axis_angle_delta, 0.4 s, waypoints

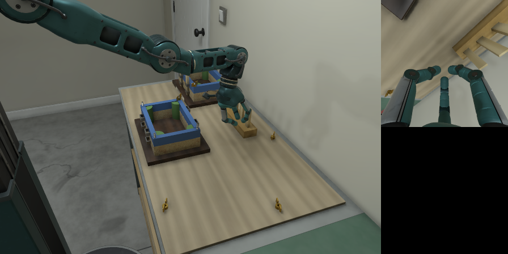R 646 78 144, 38 1 -92, 89 27 37, 18, tips 0 -18 152, 15 9 153, -15 9 152. Base. Camera 202 -697 709, 26 79 -56, 95 -32 -2

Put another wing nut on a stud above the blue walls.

position: 1.2 -8.2 -1.0; rotation: -0.49 -0.02 0.87 26.1; gripper: 1.9; thumb: 0.0 0.0 0.0; index: 0.0 0.0 0.0; middle: 0.0 0.0 0.0
base: 0.0 0.0 0.0
